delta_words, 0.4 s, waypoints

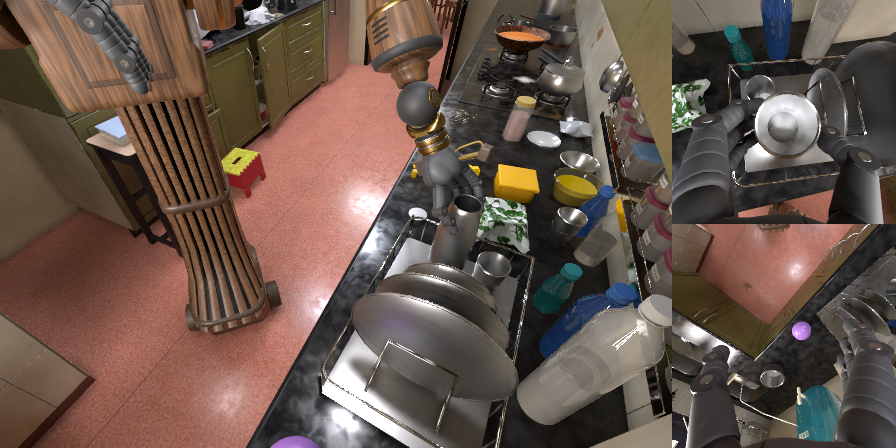R -255 118 301, 0 100 0, 94 0 33, 126, tips 0 -75 145, 23 74 147, 0 74 147, -23 74 147. L 253 456 480, 45 81 -38, -64 0 -77, 60, tips 0 41 145, 23 -29 146, 0 -37 147, -23 -35 147. Camera 721, 0 71 71, 100 0 0

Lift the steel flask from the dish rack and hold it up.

R near 1t500503500i500497500m500497500r500497500 L left 2 up 2 away 1 cw 1 close 15t500467491i500515496m500522496r500521496
